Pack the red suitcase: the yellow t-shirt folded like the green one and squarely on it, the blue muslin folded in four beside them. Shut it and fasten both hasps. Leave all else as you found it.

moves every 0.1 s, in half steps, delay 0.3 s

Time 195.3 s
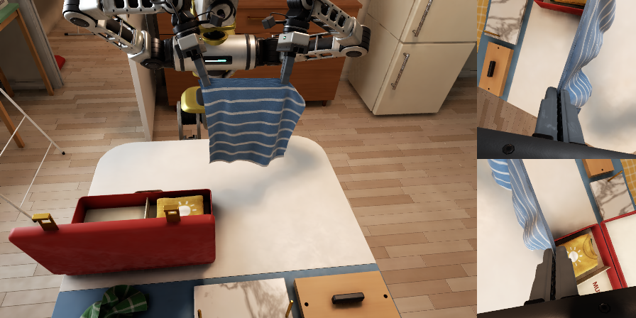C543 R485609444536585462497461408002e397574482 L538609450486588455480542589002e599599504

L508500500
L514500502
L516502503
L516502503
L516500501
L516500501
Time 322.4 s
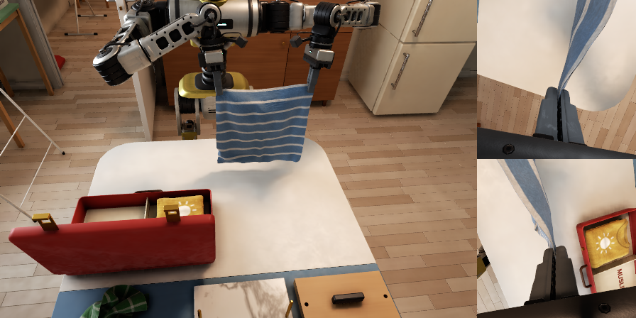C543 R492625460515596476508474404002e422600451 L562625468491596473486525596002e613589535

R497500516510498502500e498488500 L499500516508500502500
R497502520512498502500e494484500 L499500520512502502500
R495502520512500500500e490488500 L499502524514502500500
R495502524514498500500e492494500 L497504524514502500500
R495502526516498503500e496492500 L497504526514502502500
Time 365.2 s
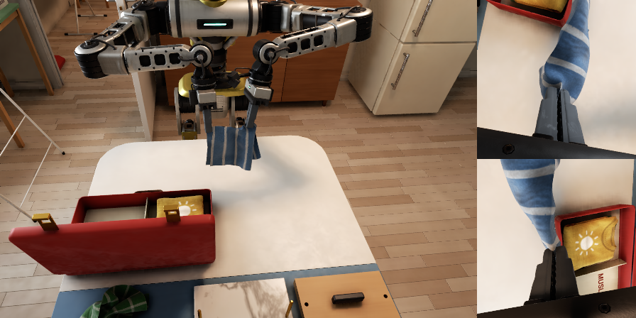C543 R487643441508597475523474406002e412597455 L517643448484594470477526594002e592581497

L502498502 B452497568
B449497573
B447496575
B446496575
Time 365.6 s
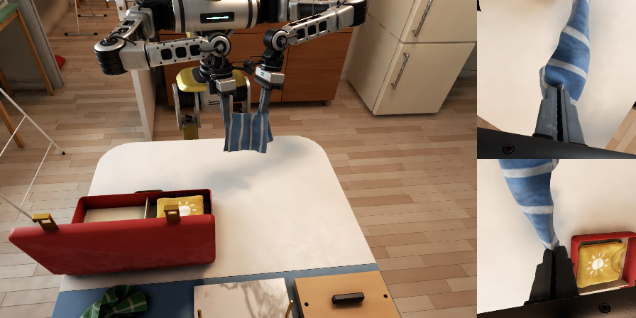C543 R502643460512597477538474411002e426597462 L530642473490594467461526588002e595581536

B448496573
B451497569
B456497563
B462498554
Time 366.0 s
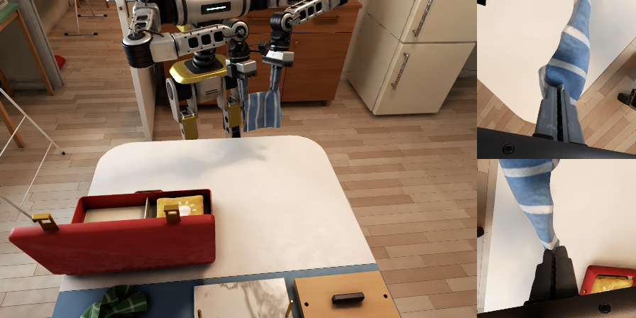C543 R515643490517597480558474423002e441597474 L539642508498594466442527577002e589581584

B469499544
B477499533
L500502498 B486499521
R498502496 L500502496
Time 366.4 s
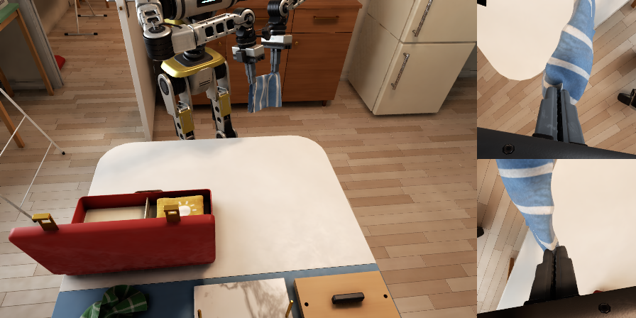C543 R520643515520596483571474434002e450597485 L541642538504594466429527565002e577581619

L500502496502502500500 B500500497
B501501490
B500501484
B499500477
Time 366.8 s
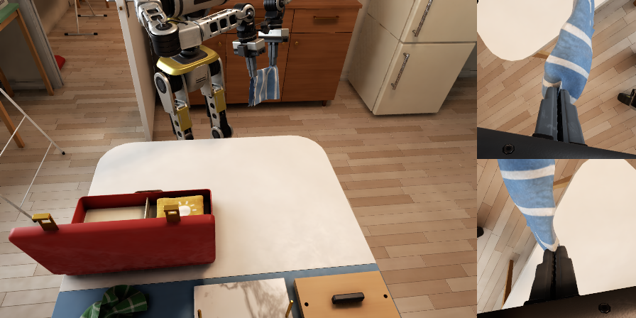C543 R520643521521596484574474438002e451597487 L540642545505594466426526562002e574581625

L498500498 B499500470
R498500498 B500500464
B500500459
B500500453
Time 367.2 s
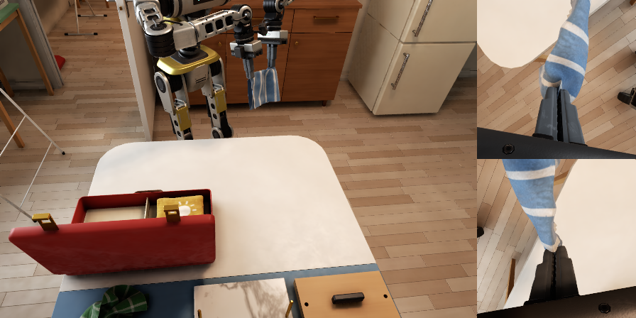C543 R516643518520596483570474434002e443597488 L537642540503594466430526566002e575581617

B500500447
B500500442
R498500498 B500500437
B500500433
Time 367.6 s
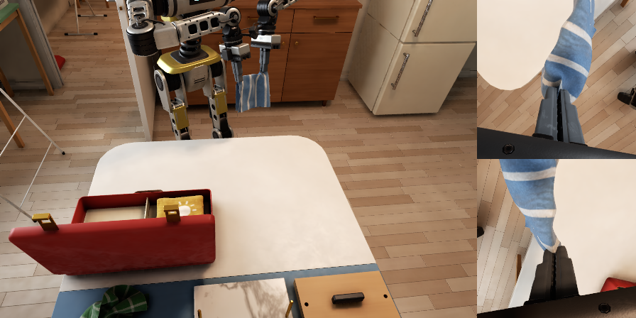C543 R504643510518596481561474425002e427597490 L528642529499594466439526575002e575581599

B500500429
B500500426
B500500423
B500500421
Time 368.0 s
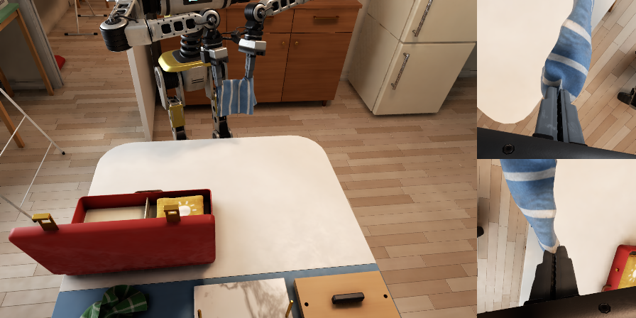C543 R481643501513596477543474413002e404597498 L509642515491594467457526587002e572581574

L498500500 B500500418
B500500417
B500500416
B500500416
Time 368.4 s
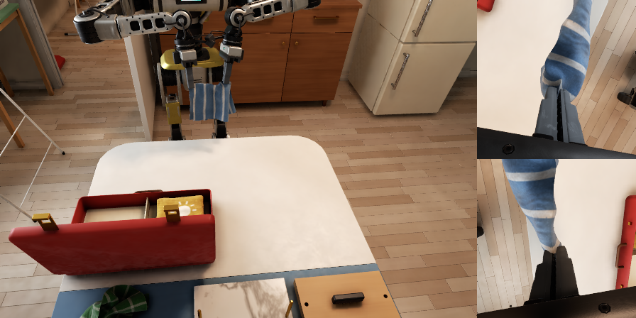C543 R459643497508596475524474406002e380597513 L489642505485594470476526594002e561581547

B500500417
B500500418
B500500419
B500500420
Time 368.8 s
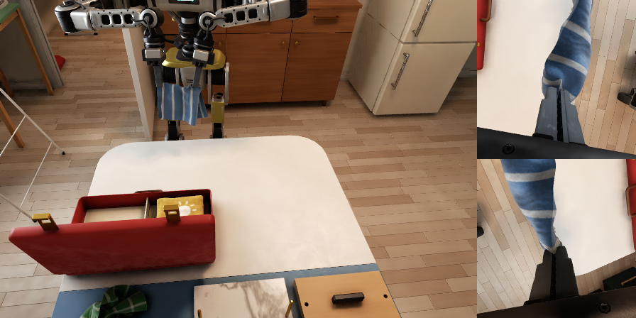C543 R428643500501596474496474404002e359597535 L459643499477594475504526596002e542581521

B500500422
B500500426
B500500430
B500500433
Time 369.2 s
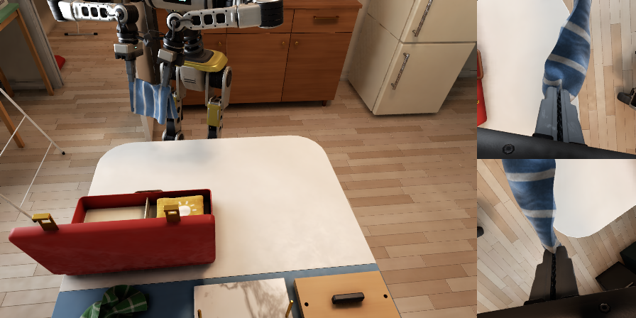C543 R406643508495596474475474407002e345597560 L436643500472594481525526593002e519581502

B500500437
B500500442
B500500448
R502500500 L502498498 B500500453
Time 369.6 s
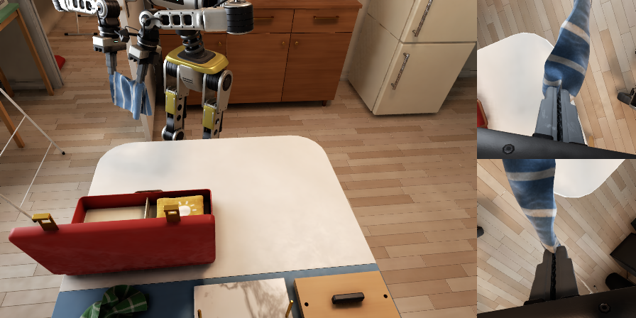C543 R385643522489596476454474415002e338597583 L412642507468594488546526585002e497581490

B500500458
B500500464
B500500471
R500500498 B500500478
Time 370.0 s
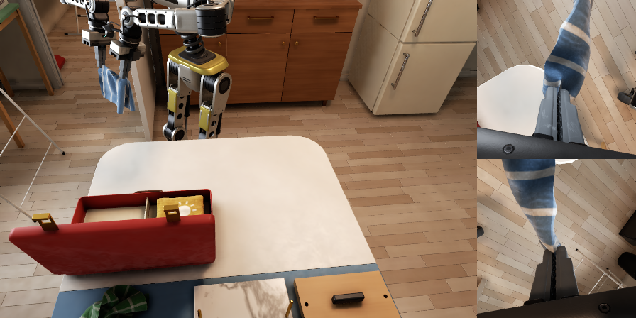C543 R374643533486596478442474423002e336597600 L398642514467594493558526577002e480580485

B500500484
R502500498 L502500498 B500500490
B502500499
L502500500 B509500512
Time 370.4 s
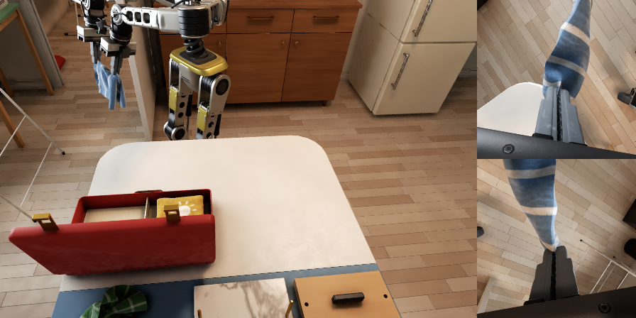C543 R369643538484596479437474427002e336597609 L392642518467594495563526573002e471580484

B520500529
B531501545
R498502496 B540502557
R500500496 L502502496 B545503563
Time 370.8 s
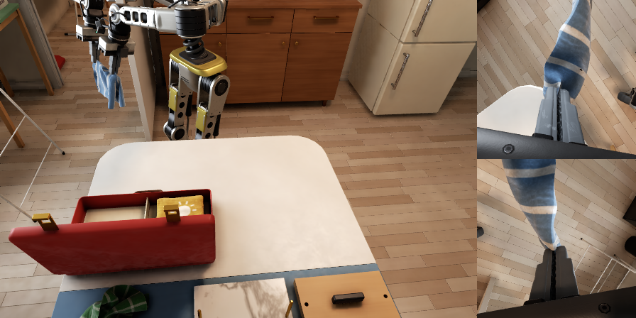C543 R368642536484596479438473426002e333597602 L392642516466594494562527574002e473580482

B545503565
B541502560
B535501550
B525501536
